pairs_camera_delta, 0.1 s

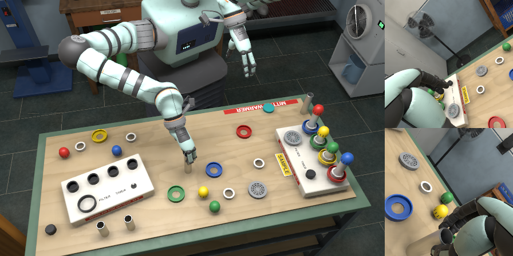R -15 88 1005, 0 62 79, 46 70 -55, 19, tips 13 21 105, 20 54 106, 5 53 106. L 136 -189 963, 0 62 79, -53 -67 52, 81, tips 13 10 103, 18 -89 104, 3 -90 105. Base. Camera 1806, 0 -62 -79

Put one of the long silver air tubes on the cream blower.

R: position x=+0 y=+0 z=+0 grip=-16 thumb thumb_x=+1 thumb_y=+10 thumb_z=-3 index index_x=+0 index_y=-5 index_z=-2 middle middle_x=+0 middle_y=-2 middle_z=-2 | L: position x=+0 y=+0 z=+0 | base forward=+0 left=+0 turn_left=+0.0
